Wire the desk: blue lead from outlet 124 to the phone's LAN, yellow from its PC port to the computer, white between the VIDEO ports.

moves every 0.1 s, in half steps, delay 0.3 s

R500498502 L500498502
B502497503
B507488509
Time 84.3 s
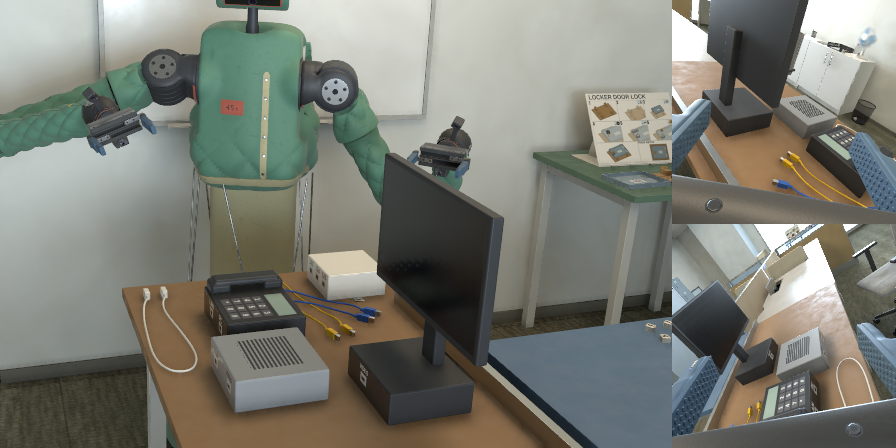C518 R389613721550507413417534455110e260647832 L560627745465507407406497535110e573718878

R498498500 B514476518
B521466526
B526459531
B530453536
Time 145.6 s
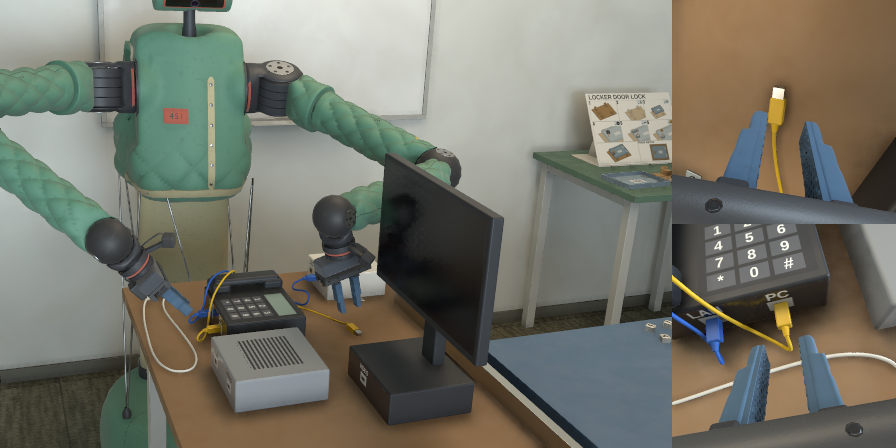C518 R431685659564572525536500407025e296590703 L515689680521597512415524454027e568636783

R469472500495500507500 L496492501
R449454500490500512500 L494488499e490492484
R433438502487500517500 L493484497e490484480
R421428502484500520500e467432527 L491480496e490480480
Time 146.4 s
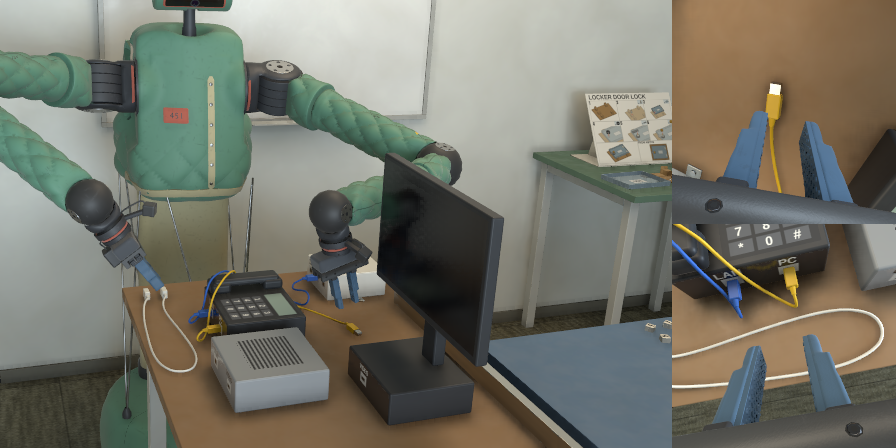C518 R414670659554583516536495407031e286574709 L513686679521597511415524454027e567632781

R488448519480516521500e502474508 L486470493e488464474
R513462522483520516500e524468497 L488472492e487472476
R530478525486520511500e536478486 L491474494
R544488526487520507500e544496477 L491476496
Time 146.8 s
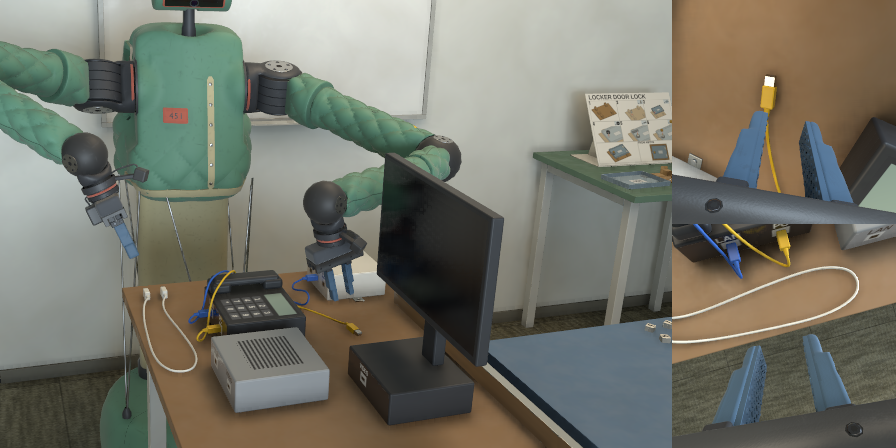C518 R404656661539592498529486405031e275566718 L510680677522597511415524454027e567627778

R550496524490520502500e552494475 L491478496
R554502524492520500500 L491480496e489490484
R558504525492518500500 L491480498e488478480
R561510526493518497500 L491480498e488474480
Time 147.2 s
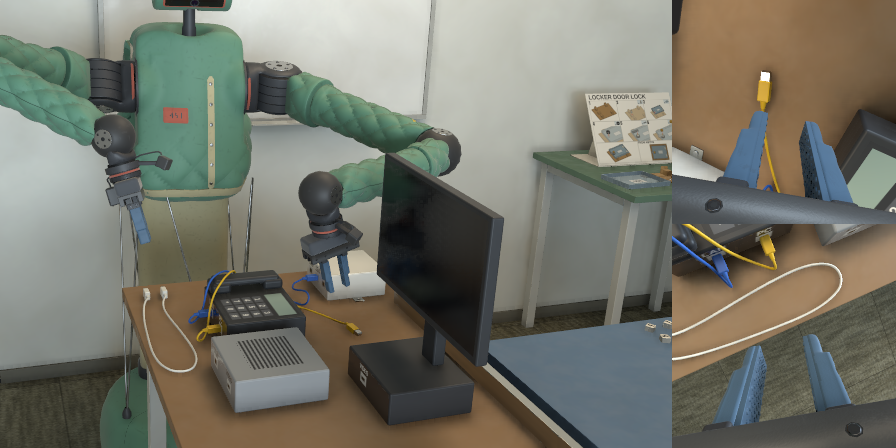C518 R411652666531594483515478404031e280560718 L508675675521597511415524454027e565622776

R560514522495518495500 L491482498e488480482
R562514522497518495500 L493482497
R564518523497520495500 L493484497
R568520523496520493500 L491484498
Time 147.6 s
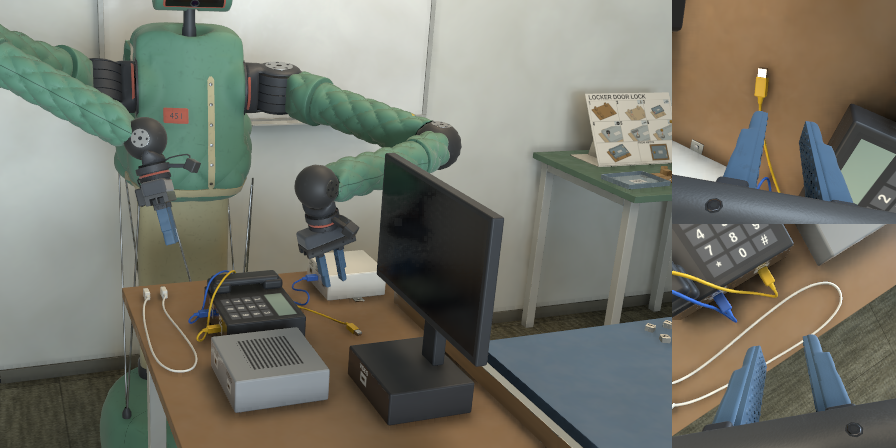C518 R423654670529592474501473404031e292554713 L506672674521597511415524454027e565617774

R570520522496520491500e582514471 L491484498
R572524524498520490500 L491482498
R577526527500520490500 L491482498
R583530528500522488500e592542469 L491482496e488492480
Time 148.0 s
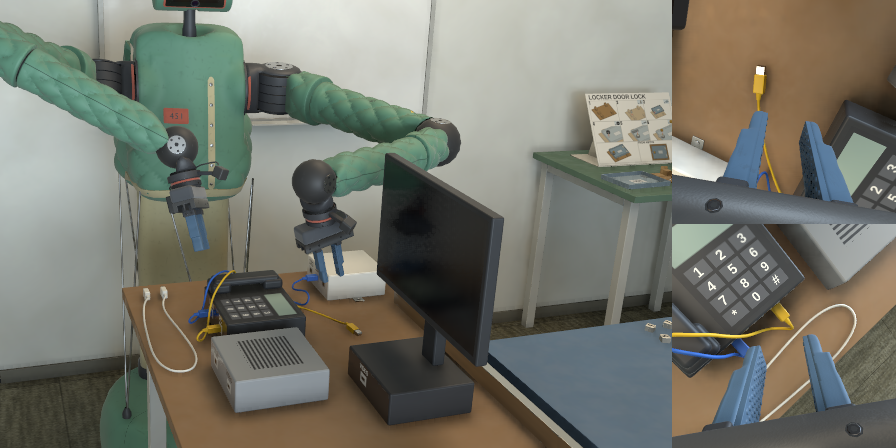C518 R438659674529590468485471405031e307554708 L504669673521597511415524454027e564614772

R589532524499524486500e594546472 L489482496e486482482
R589536526499526484500e595556474 L489482498e485478485
R590536528500526482500e593564477 L489482498e486480482
R591536526500526482500e592568479 L489480496e486488482
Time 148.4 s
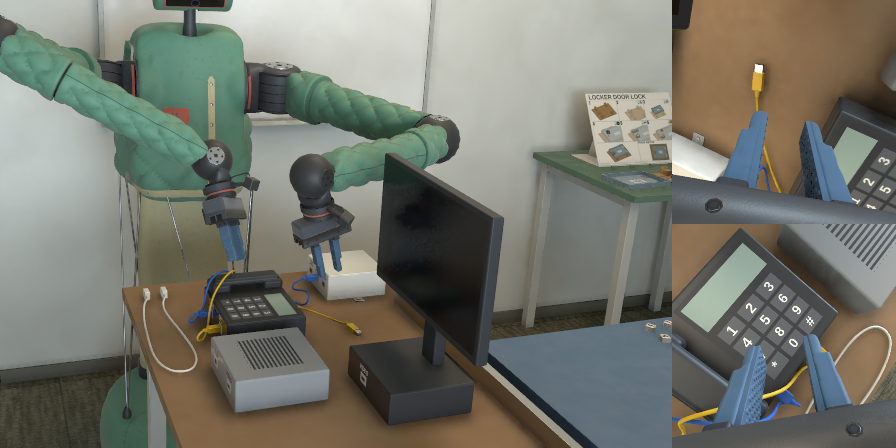C518 R457666680530588462468472410031e325558702 L503666672521597511415524454027e563612771

R589538526502524481500e589572484 L489482496
R591542526502526479500e589580488 L491482496
R591540524502526479500e586582492 L491484498
R589540524502526479500e583582497 L491484498
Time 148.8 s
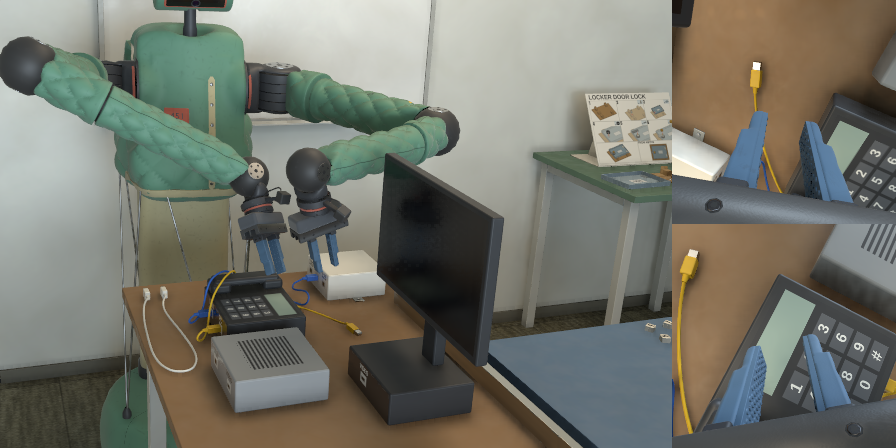C518 R477674685533584456447478418031e344569698 L501663671521597511415524454027e562607769

R587538525504526479500e582590501 L489482498
R574534521502522481500e573584505 L489484498e485494485
R561528518503518483500e561570508 L491488498e489484484
R541520512501514485500e542552508 L494490499e489482488
